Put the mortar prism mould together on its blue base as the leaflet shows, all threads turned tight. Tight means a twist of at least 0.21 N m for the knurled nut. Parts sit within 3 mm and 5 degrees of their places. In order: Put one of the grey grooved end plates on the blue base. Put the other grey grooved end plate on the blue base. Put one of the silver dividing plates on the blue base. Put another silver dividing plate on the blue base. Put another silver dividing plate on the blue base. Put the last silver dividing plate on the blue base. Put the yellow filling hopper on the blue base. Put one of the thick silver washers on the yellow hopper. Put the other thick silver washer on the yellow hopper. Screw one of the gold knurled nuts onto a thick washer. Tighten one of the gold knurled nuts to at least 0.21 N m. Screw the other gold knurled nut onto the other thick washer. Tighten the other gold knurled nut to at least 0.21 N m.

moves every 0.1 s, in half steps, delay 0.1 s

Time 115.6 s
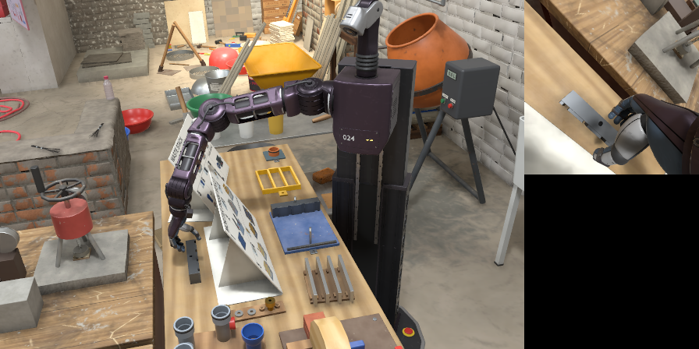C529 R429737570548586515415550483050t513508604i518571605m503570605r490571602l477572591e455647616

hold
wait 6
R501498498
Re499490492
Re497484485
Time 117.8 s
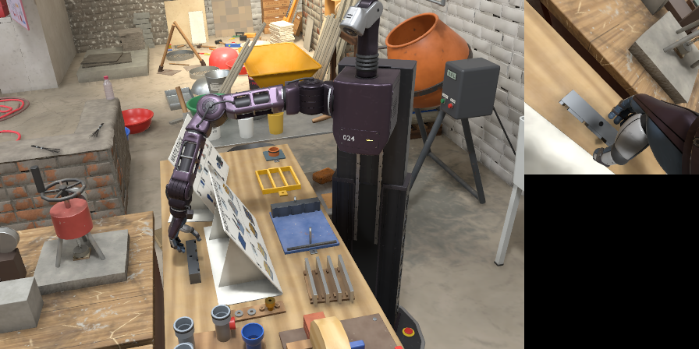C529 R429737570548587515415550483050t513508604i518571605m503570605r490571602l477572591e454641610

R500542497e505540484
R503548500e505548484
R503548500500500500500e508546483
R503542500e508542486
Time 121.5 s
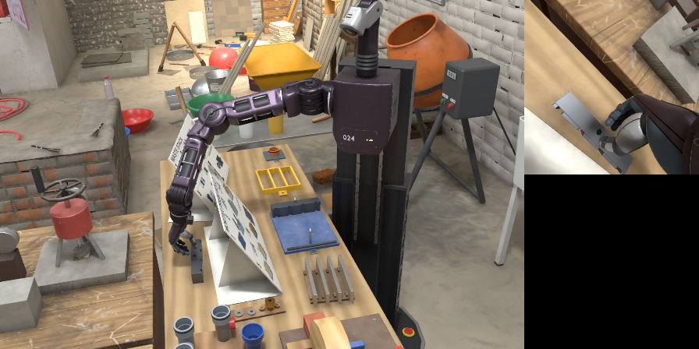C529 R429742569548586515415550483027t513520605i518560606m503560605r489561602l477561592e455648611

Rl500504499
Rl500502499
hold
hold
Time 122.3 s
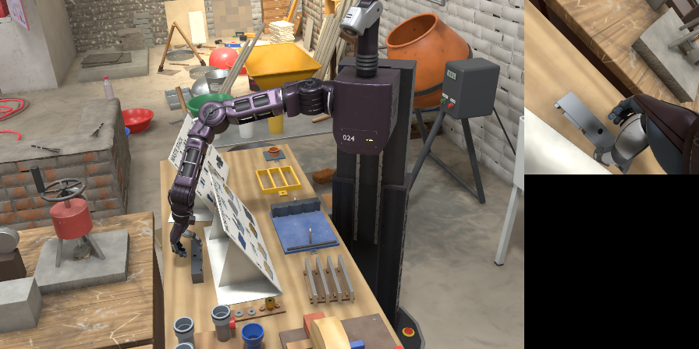C529 R430742569545588513413547485048t513509604i518569605m503570605r489570602l477571591e455647612

R517512504498508509500
R513526503498506506500
R508536499
R504538501500500503500
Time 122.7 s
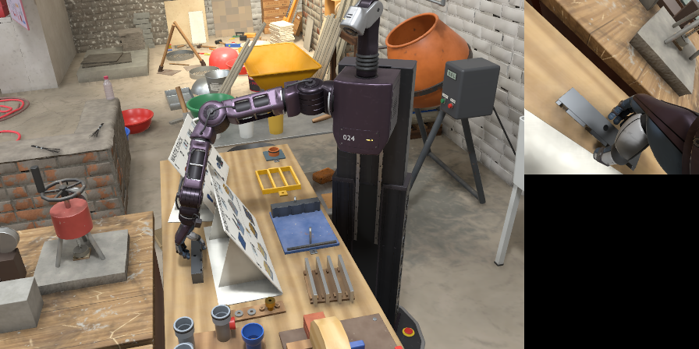C529 R432747570542590511410543489048t513509604i518569605m503570605r489570602l477571591e455648612

R503532500
R502524501
R503514500
hold
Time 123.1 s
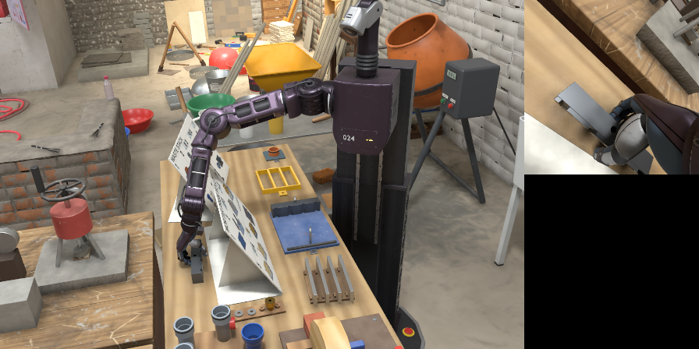C529 R432752570541591511410542488048t513509604i518569605m503570605r489570602l477571591e456651609

hold
hold
R503500500t500506500i500495500m500495500r500495500l500494500
R503502500
Rt500505500i500495500m500495500r500495500l500494500
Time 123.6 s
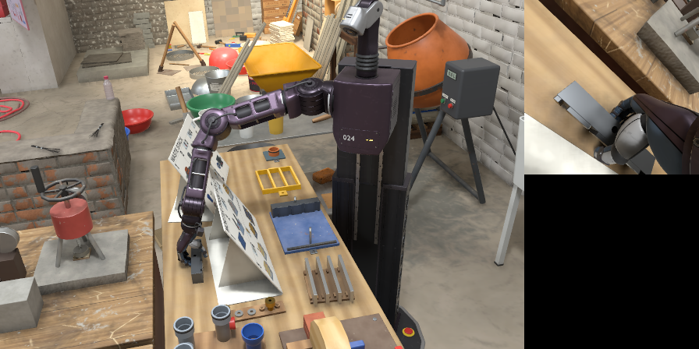C529 R432753570541591511410542488041t513513604i518566605m503566605r489566602l477567591e456652608

Rt500504500i500501500m500499500r500495500l500494500
R503500500t500504500i500501500r500495500l500494500
Rt500504500m500501500r500494500l500494500
Rt501516497i500490499m500494499r500497499l500500501
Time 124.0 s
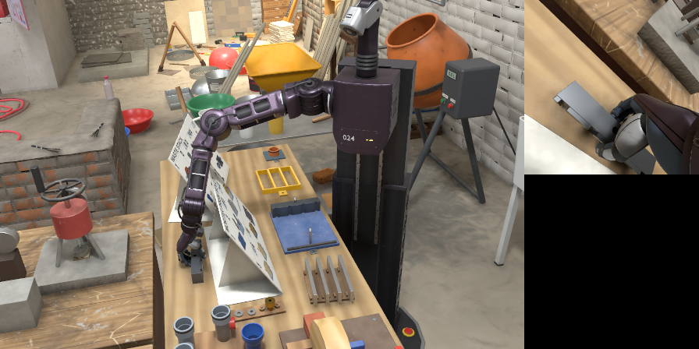C529 R432753570541591511410542488038t513515605i518566605m503566605r489563603l477560591e456652608

Rt503533488i499481496m500489497r501494498l500502500
Rt506545477i499474492m500485495r501492498
hold
Ri500474491m501484495l500498500
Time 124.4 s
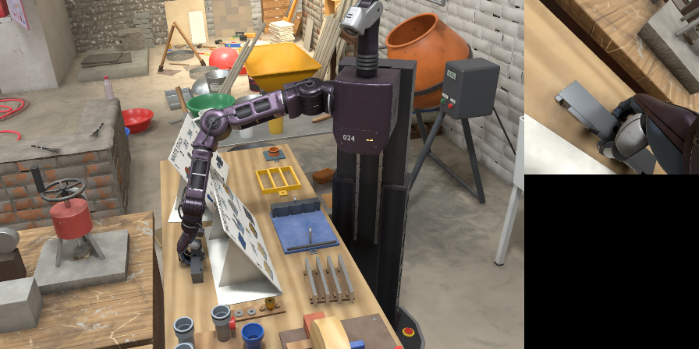C529 R432753570540591511410541488032t513519604i517564605m503564605r489562602l477561592e456652608

R502498501
R502496501
R503492500
R503486500
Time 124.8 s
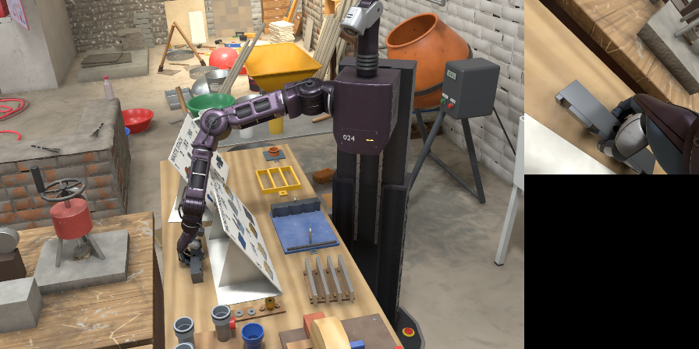C529 R432752570540591511410541488031t513520604i518564605m504564605r489563602l477560592e456652609

R503480500
R503472500t505541478i499473491r500491498l500497500
R503464500
R504458501t504539478m500484495r501490498
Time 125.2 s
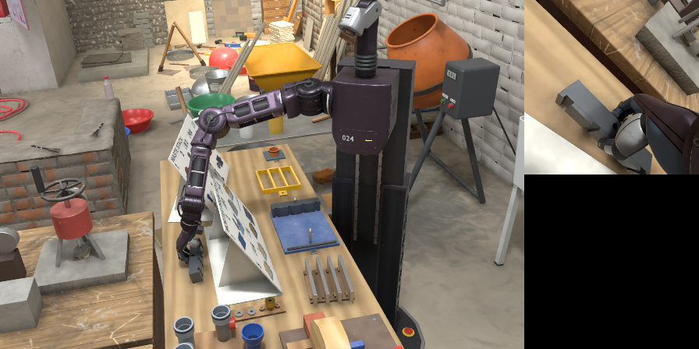C529 R432750570541591511410542488028t515523604i516564605m504563605r489562602l476560592e455650611

R503456500t504539477m500486495r501493498
R501450498r501493498l500501500
R500458497
hold
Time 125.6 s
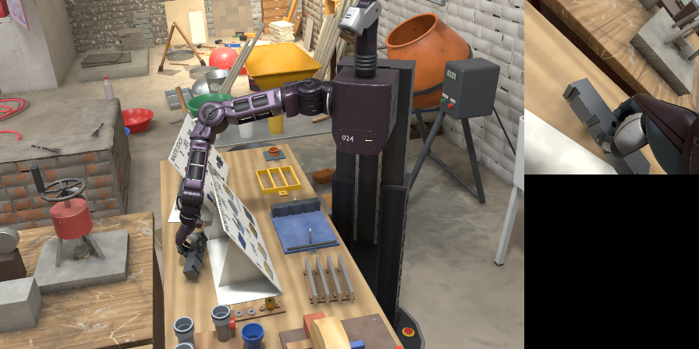C529 R432743569541591511410542488026t519525603i515565605m503563605r489560602l477558592e455647614

hold
R502488501l500499500
hold
hold
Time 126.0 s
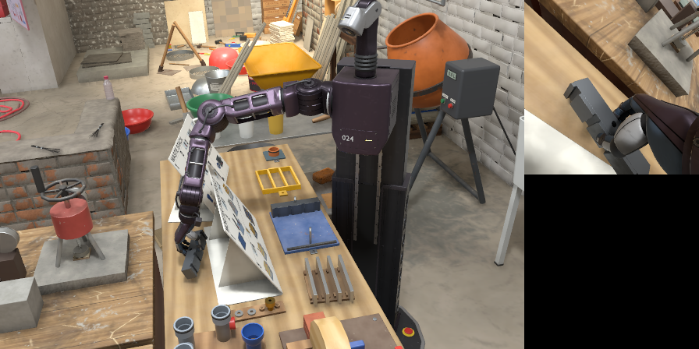C529 R432743569541590511410542488026t520525603i515565605m503563605r489560602l477558592e455647614

R501468498
R499448494
R496424489e497466520
R495406483499496502500
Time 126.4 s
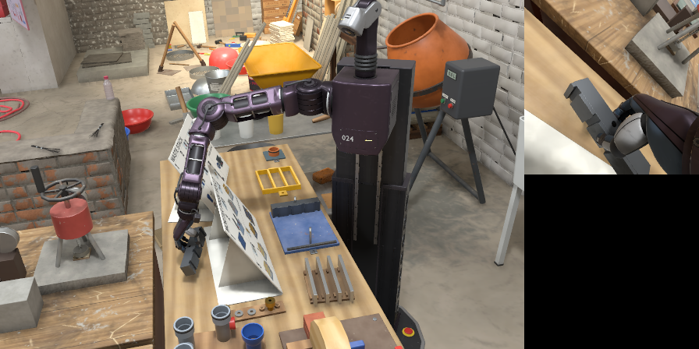C529 R431738569541591511410542488026t520525603i515565605m503563605r489560602l477558592e454645616

R497388472498492503500
R501382460496486505500
R507384444494478508500
R512390430491472511500
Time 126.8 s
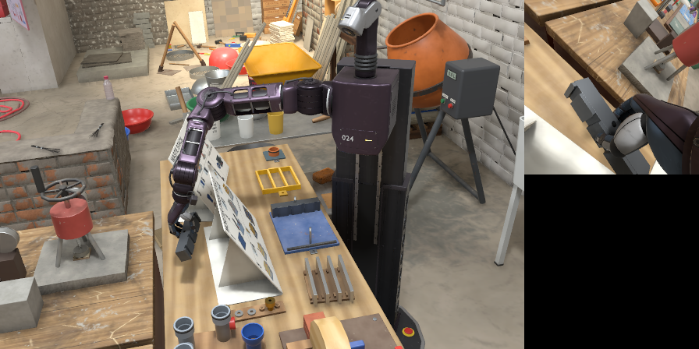C529 R431716561537592513410539479026t520525603i515566605m503563605r489560602l477558592e454638620

R518404423490466512500
R523416421489464514500
R525426420490462515500
R525428420490464515500e500482459
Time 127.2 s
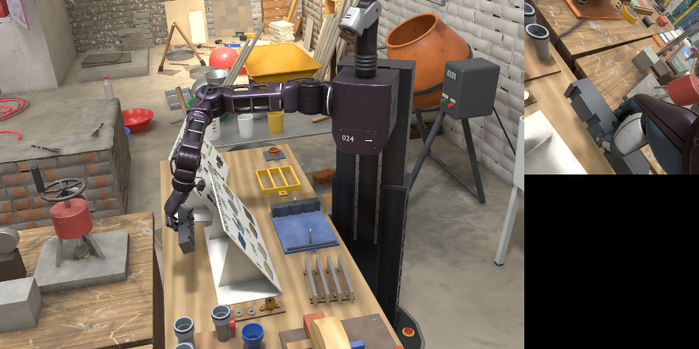C529 R434701545525596515415529456026t520525603i515565605m503563605r489559602l477558592e454634615

R525430420489464514500e501480457
R525428420489464514500e503478458
R524426422489464514500e505474455
R523428426490464512500e507474457
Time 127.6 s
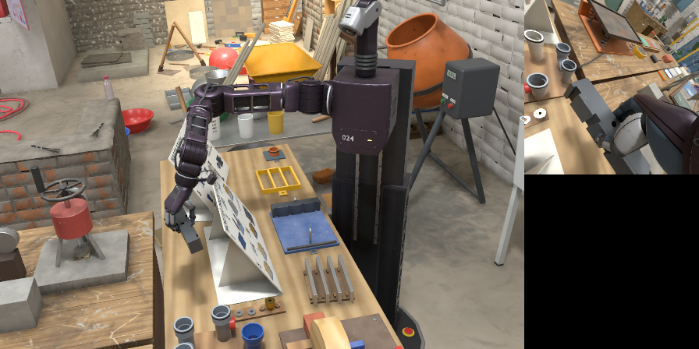C529 R437690529512598513427518434026t520525603i515565605m503563605r489559602l477558592e454630606

R521434435490468512500e506482464
R521440445491474511500e506484467
R518450458493480509500e506486474
R513458467495484506500e505492481
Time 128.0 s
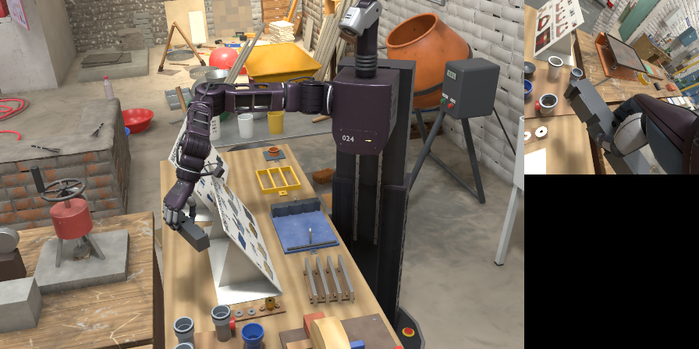C529 R440682518504599510439511421026t520525603i515565605m503563605r489559602l477558592e455627601

R509470482496490505500e503494487
Re501498496
hold
hold
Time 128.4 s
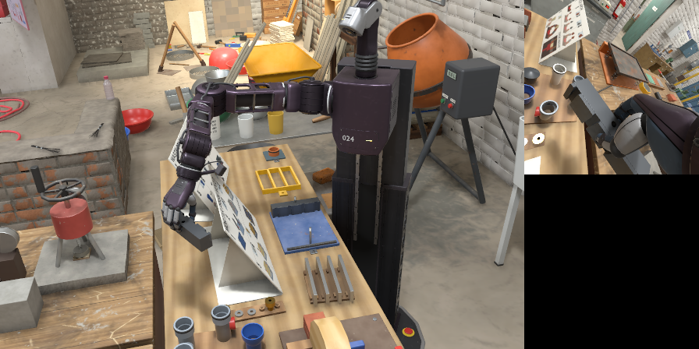C529 R441679514501600509444508418026t520525603i515565605m503563605r489559602l477558592e456627598

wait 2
R506484502
hold
R506482505
R508482506
hold
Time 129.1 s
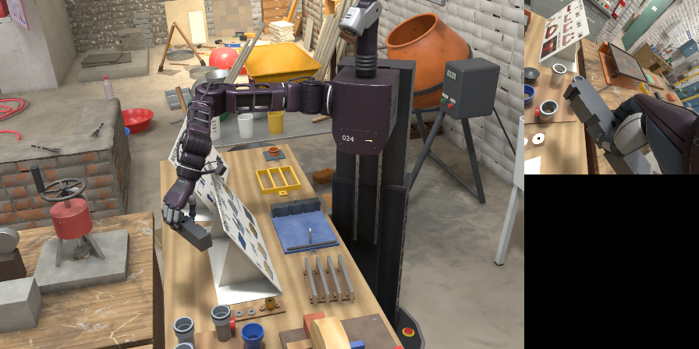C529 R441679514501600509444508418026t520525603i515565605m503563605r489559602l477558592e456626598

R507484503
hold
hold
B499501499
B495504492
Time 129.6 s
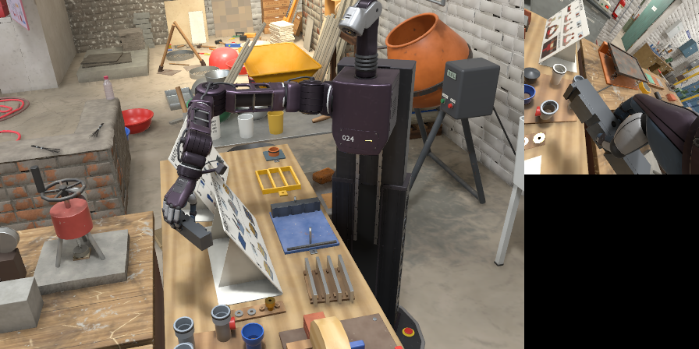C529 R441679515501600509444508418026t520525603i515565605m503563605r489559602l477558592e456626598

B487509481
R508482506497500500500 B478515468
B470521456
R512480511 B463526446
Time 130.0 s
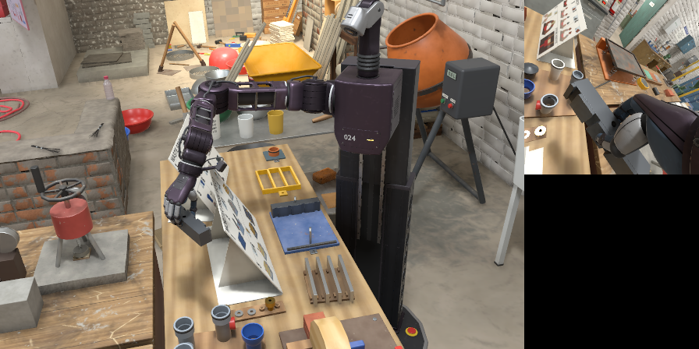C529 R441679523502600509440508421026t520525603i515565605m503563605r489559602l477558592e460626607

B457531436
B453535429
B450538423
B448540420
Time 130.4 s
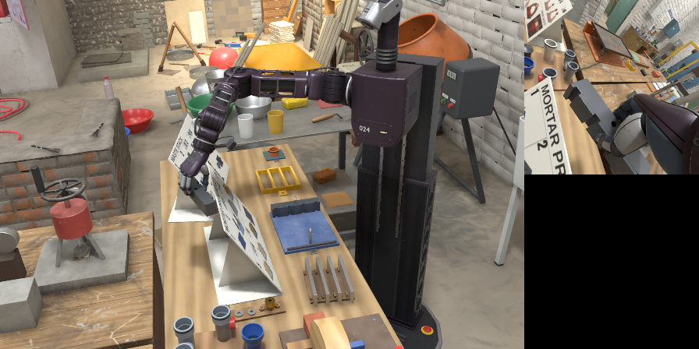C529 R445679560503600508427508432026t520525603i515565605m503563605r489559602l477558592e478626638

B447540419
B447541419
B448540421
B451537425
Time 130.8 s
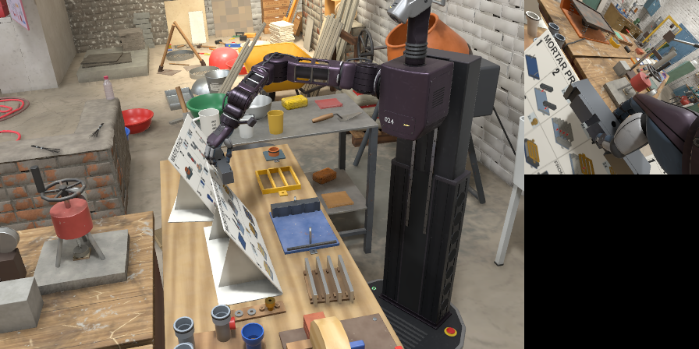C529 R461679603505600507413508451026t520525603i515565605m503563605r489559602l477558592e511627672

B454534431
B460529439
B466525449
B474519460
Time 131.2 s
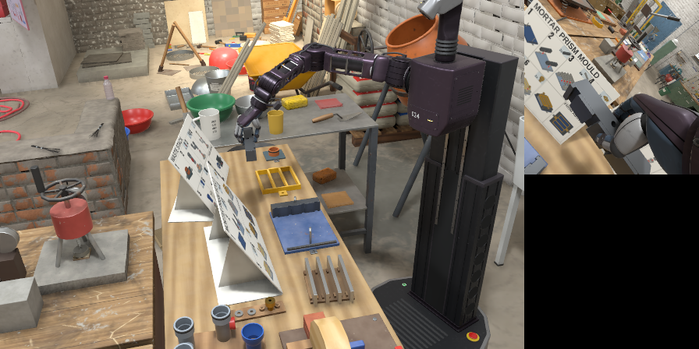C529 R482678638506600506405507469026t520525603i515565605m503563605r489559602l477558592e544627695

B481513473
B490506485
hold
hold
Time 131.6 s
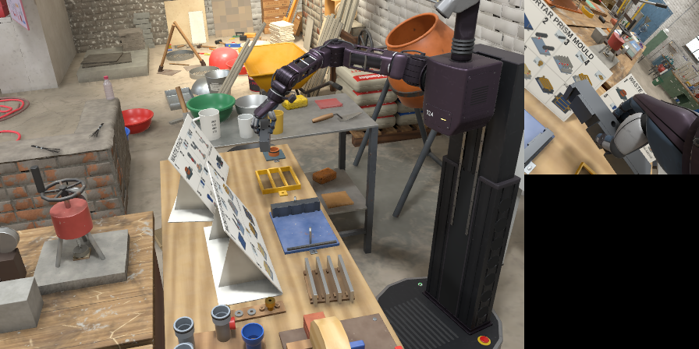C529 R493678651506600505403507478026t520525603i515565605m503562605r489559602l477558592e560627703

hold
hold
hold
hold
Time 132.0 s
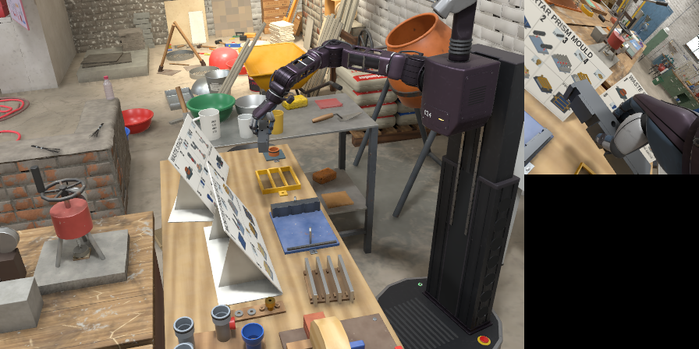C529 R492679651507600505403508478026t520525603i515565605m503562605r489559602l477558592e560627703

hold
hold
hold
hold
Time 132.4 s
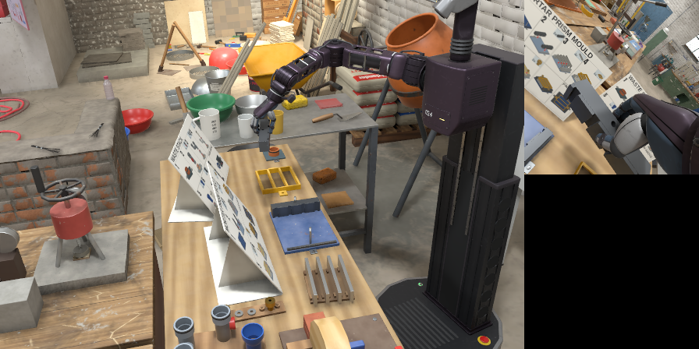C529 R492679651507600505403508478026t520525603i515565605m503562605r489559602l477558592e560627703

hold
R506490500e500504500
R506502500e500516500
R506518498e500530500
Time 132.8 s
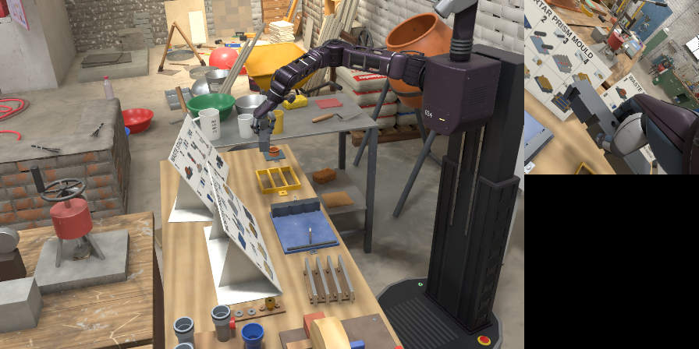C529 R493679651506600505403507478026t520525603i515565605m503562605r489559602l477558592e560627703

R506528498e500538498
R506538498e500546498
R506544498e500550500
R506542498e500550500
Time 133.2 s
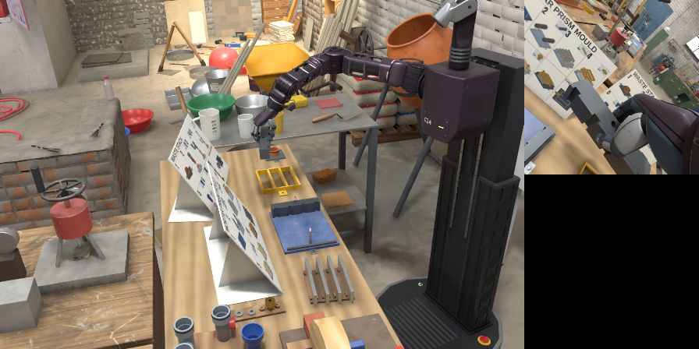C529 R493689651507600505403508478026t520525603i515565605m503562605r489559602l477558592e560637703

R506534498e500546500
R506528498e500544500
R506528498e500544500
R506530500e500544500
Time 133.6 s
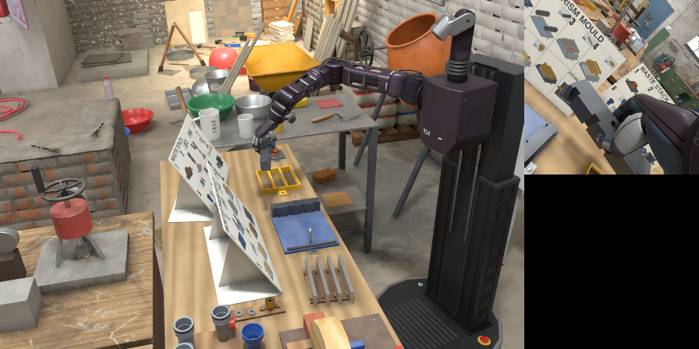C529 R493698651507600505403508478026t520525603i515565605m503562605r489559602l477558592e560645703

R504532500e500544500
R504528500e500542500
R506528498e500542500
R506528498e500542500
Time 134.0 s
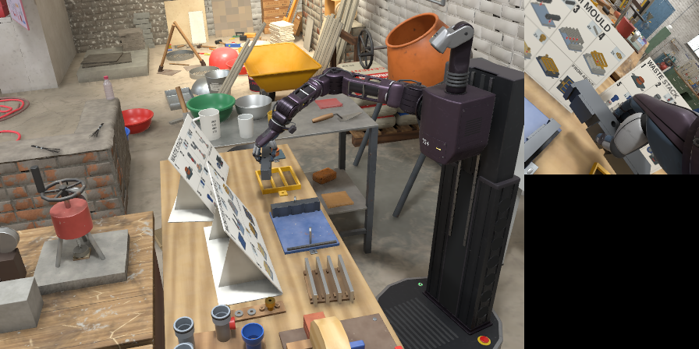C529 R492707651507600505403508478026t520525603i515565605m503562605r489559602l477558592e560654703

R506528498e500542500
R504526498e500538500
R506522498e500534500
R506516498e500532500
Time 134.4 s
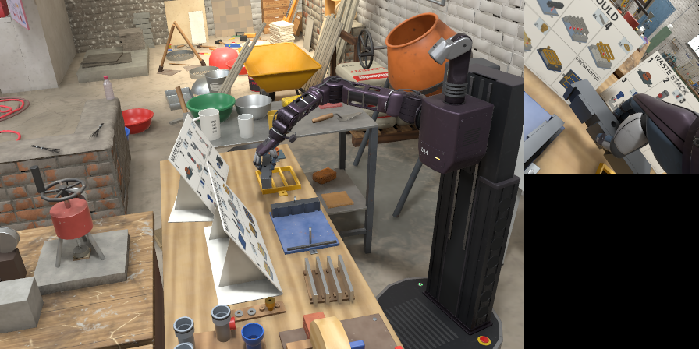C529 R493716651507600505403508478026t520525603i515565605m503562605r489559602l477558592e560663703

R506504498e502528500
R504494500
hold
hold
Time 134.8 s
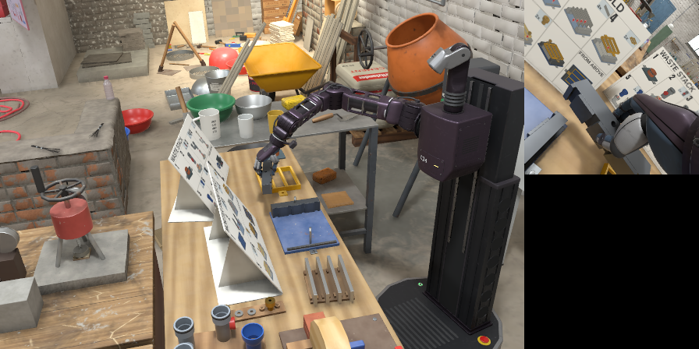C529 R493720651507600505403508478026t520525603i515565605m503562605r489559602l477558592e560668703

R506486498
hold
hold
R508486493500496502500
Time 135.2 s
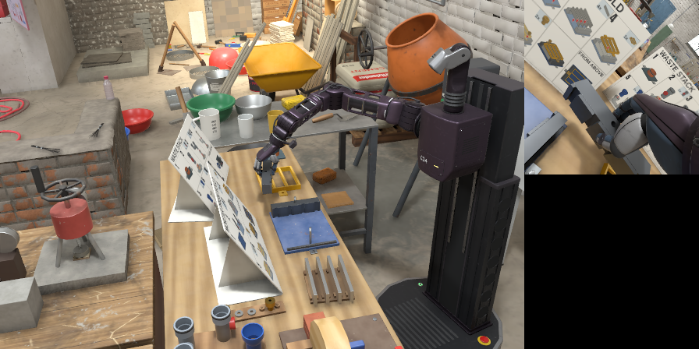C529 R493720651507600505403508478026t520525603i515565605m503562605r489559602l477558592e560668703

R513486485500488502500
R518486473498478500500
R523486462498470500500
R527486456498466502500
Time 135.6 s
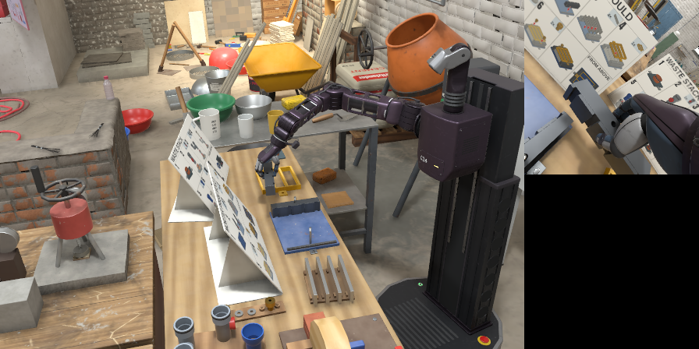C529 R494721648506600506406508468026t520525603i515565605m503562605r489559602l477558592e560669703

R529486452498462502500
R531486452498460500500
R531486452498460500500
R531486450498460500500
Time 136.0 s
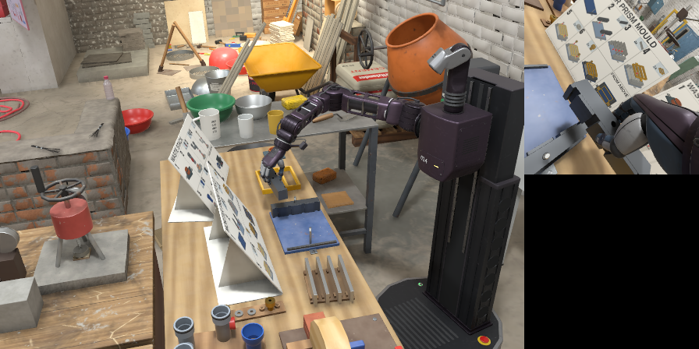C529 R499721639505600507418508444026t520525603i515565605m503562605r489559602l477558592e559669702

R529486450498460500500
R529488452498460500500e491500483
R529488452498460502500e489500479
R531488452498460502500e491500481
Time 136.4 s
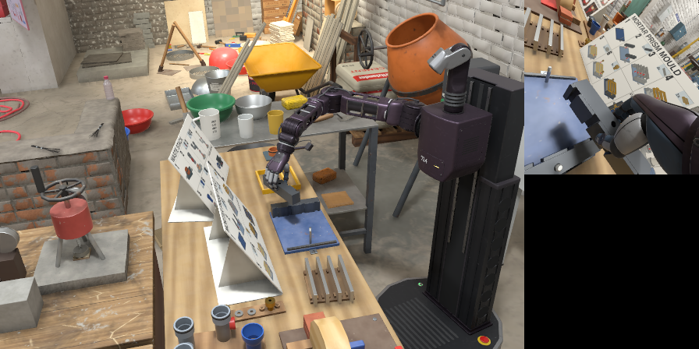C529 R504721629503600507436507423026t520525603i515565605m503562605r489559602l477558592e557670699

R531486452498460500500e488504477
R531486452498460500500e488504475
R531486452498460500500e488504473
R531486452496460500500e488502471
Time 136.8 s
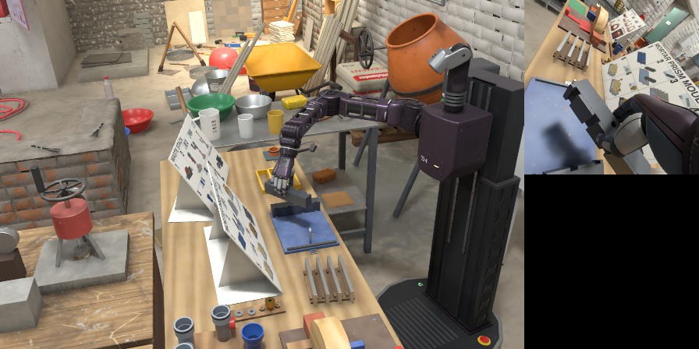C529 R509721620500600507460507408026t520525603i515565605m503562605r489559602l477558592e555671694

R531486452498460500500e486508465
R531488452498460500500e485506461
R531488452498462500500e487510463
R529488452498462500500e487506457
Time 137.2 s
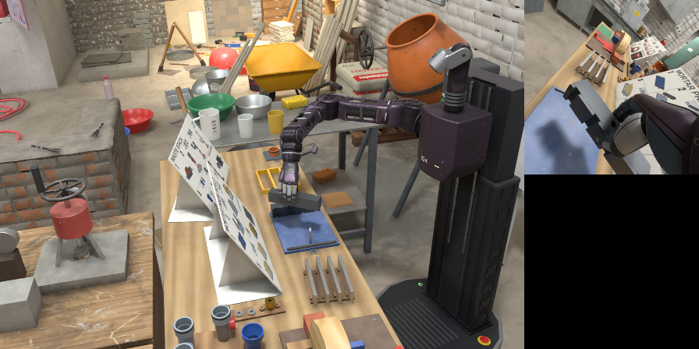C529 R515722610499600506487506401026t520525603i515565605m503562605r489559602l477558592e552672687

R529486454498460500500e487504453
R531488454498460500500e487508451
R531486452498460500500e491506451
R529488454498462500500e490506447
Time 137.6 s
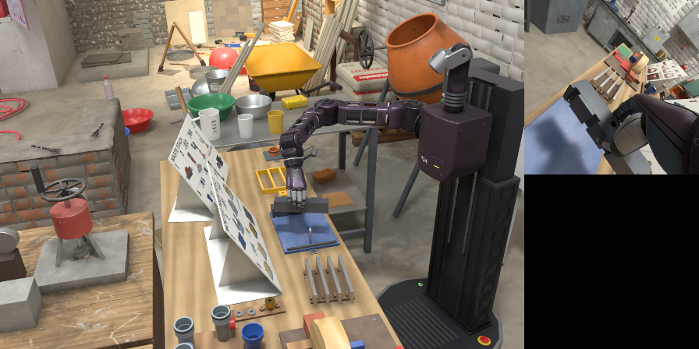C529 R520722601497600505515505401026t520525603i515565605m503562605r489559602l477558592e550675679

R527488458498464500500e492504448
R524492464498470500500e493508452
R522502470498474500500e495512458
R517514479500482500500e498514468
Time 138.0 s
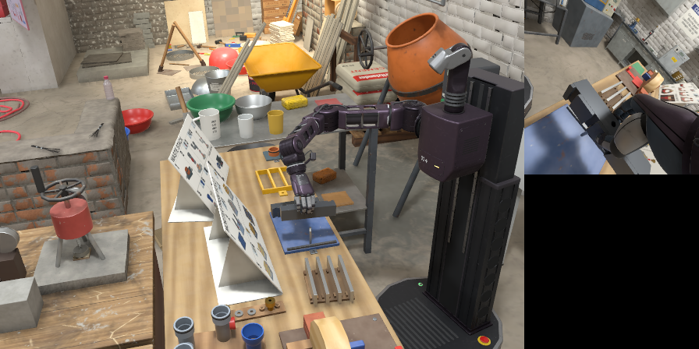C529 R524723592496600503540504408026t520525603i515565605m503562605r489559602l477558592e549677667

R511520489e499512482
R506512498500498500500e499512492
R504500502e500508498
R504488500498500500500e500496500
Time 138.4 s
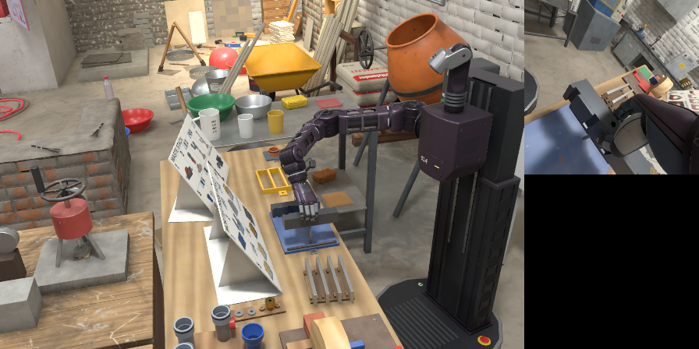C529 R525728590497600503544505410026t520525603i515565605m503562605r489559602l477558592e549680665

Re500492500
hold
hold
hold
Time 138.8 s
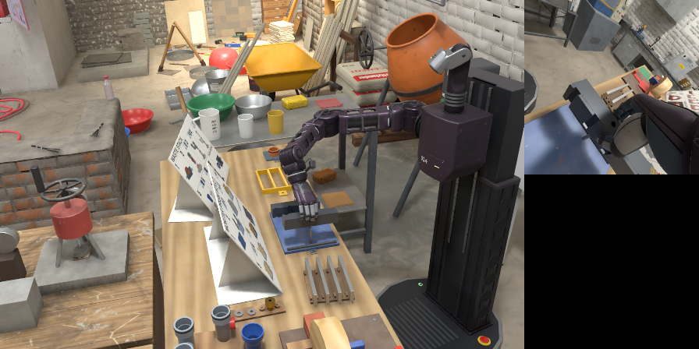C529 R525729590496600503544504410026t520525603i515565605m503562605r489559602l477558592e549680665

R506486500
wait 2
R502490500500500498500
R502494500498500496500
R502498500
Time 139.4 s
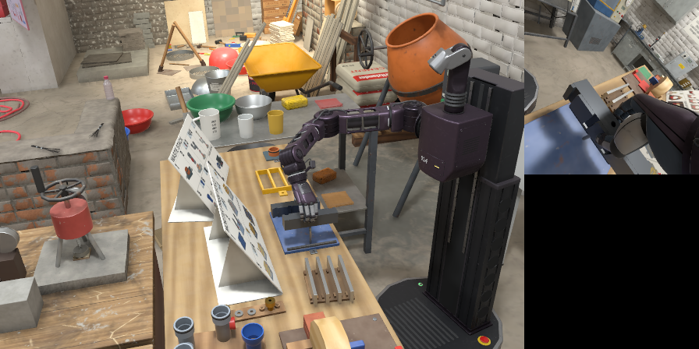C529 R525729590497600503544504410026t520525603i515565605m503562605r489559602l477558592e549680665

R504498500
R504496502
R504494500
R504492500
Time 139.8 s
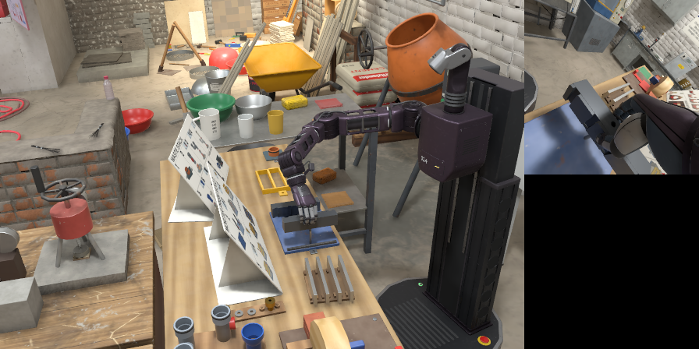C529 R525731591498600502544503410026t520525603i515565605m503562605r489559602l477558592e549682665

R504492498
R506494498
R506496498
R506496500
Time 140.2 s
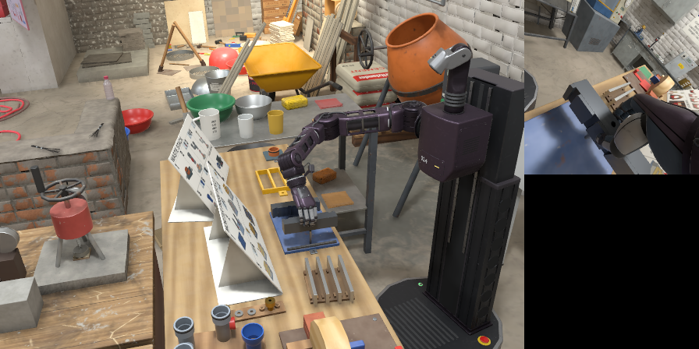C529 R524733590498600502544503410026t520525603i515565605m503562605r489559602l477558592e549682665

R506496502
R504494502
R504494500
R502492498
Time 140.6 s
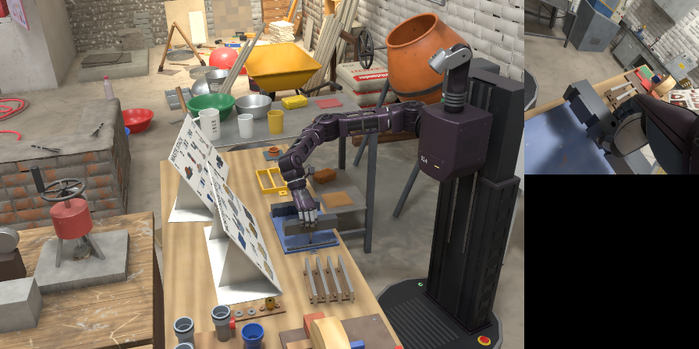C529 R525735591498600502544503410026t520525603i515565605m503562605r489559602l477558592e549684665

R504492498
R506492498
R506496500
R506498500
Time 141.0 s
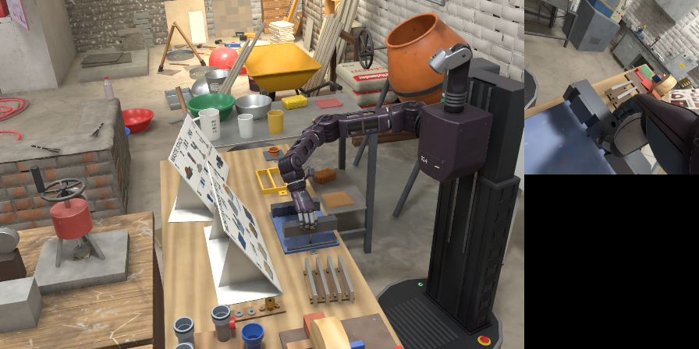C529 R524736590498600502544503410026t520525603i515565605m503562605r489559602l477558592e549684664

R504498502
R504498500
R504498500
R506498500
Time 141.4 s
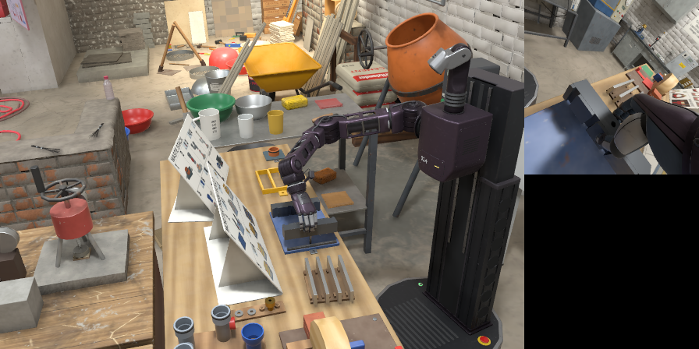C529 R524739590498600502544503410026t520525603i515565605m503562605r489559602l477558592e549686664

R506498500
R504498500e500500496
R504498500e500502496
R504498500e500502496
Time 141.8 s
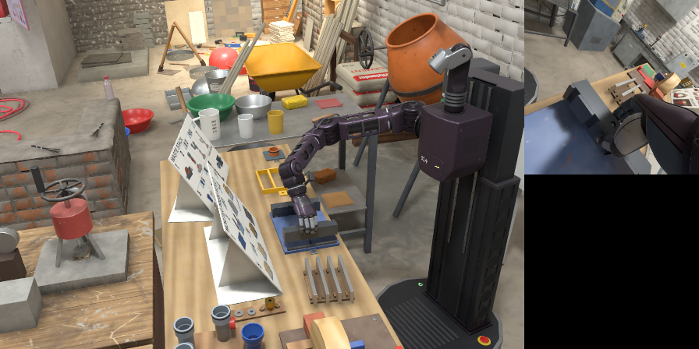C529 R525741590498600502544503410026t520525603i515565605m503562605r489559602l477558592e549687664

R504498500e500502496
R504498500e500502496
R506498500e498502494
R506496500e498500496
